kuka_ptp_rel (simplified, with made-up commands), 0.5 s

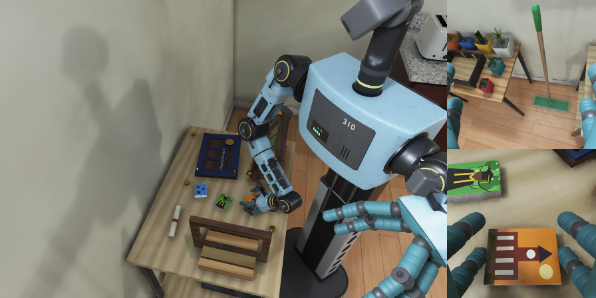R joints 19 21 -100 85 0 -109 -109, 216 -209 36, 29 -71 -65, -93 -38 0, 62, tips 19 -39 131, 19 39 131, -19 42 131, -19 -41 131. L joints 17 93 36 126 -76 80 -82, 415 291 706, 77 -26 -58, -47 -85 -24, 112, tips 19 66 131, 19 -66 131, -19 -66 131, -19 66 131. Torso joints 889. Base. Camera 635 346 1089, -33 -60 -73, -87 49 -2

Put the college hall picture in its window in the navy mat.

R: PTP_REL {A1 14.89, A2 31.24, A3 -10.41, A4 31.61, A5 -7.89, A6 18.86, A7 -17.13}
R: GRIP(62.6)
R: SET_middle({middle_x 0.0, middle_y -1.4, middle_z 0.0})
R: SET_ring({ring_x 0.0, ring_y 1.8, ring_z 0.7})
